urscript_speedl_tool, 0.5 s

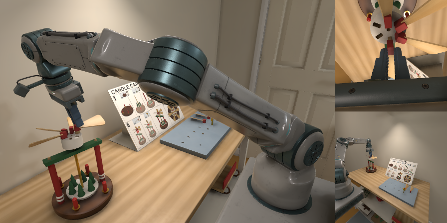R -269 272 560, 13 98 16, -74 -1 67, 9. Base. Camera 544, 0 40 92, 100 1 0

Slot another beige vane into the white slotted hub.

speedl(in_tool([0.005, -0.002, 0.026, -0.02, 0.04, 0.00]), a=5)
rq_move(255)
set_base([0.000, 0.000, 0.000])
